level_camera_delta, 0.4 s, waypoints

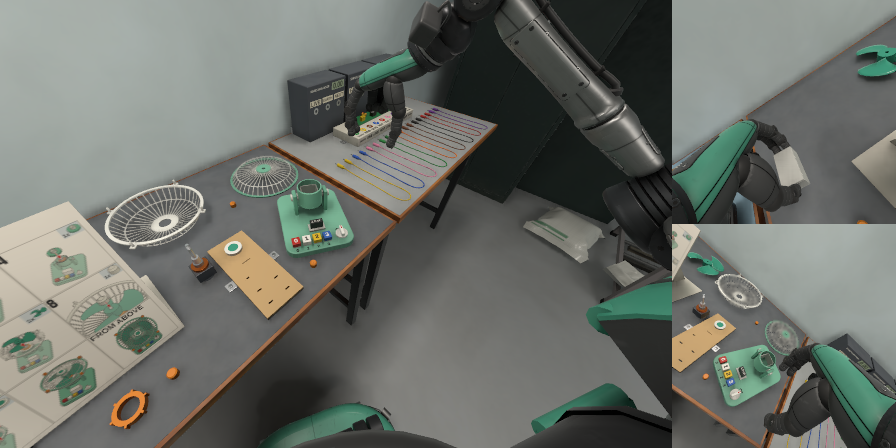R 71 202 422, 0 100 1, -80 0 60, 62, tips 15 8 125, 24 85 126, 7 86 126, -10 40 66, -21 39 59. L -798 414 -67, 13 98 12, 68 0 -73, 47, tips 15 -15 124, 24 -77 125, 6 -77 125, -10 -43 56, -22 -41 51. Base. Camera 530, 2 72 69, 100 -3 0

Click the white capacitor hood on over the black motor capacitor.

R500500500500500500499t500500500i500501500m500500500r500500500l500500500 L524353519500485500485t502476495i499513498m500512497r500500500l501501500
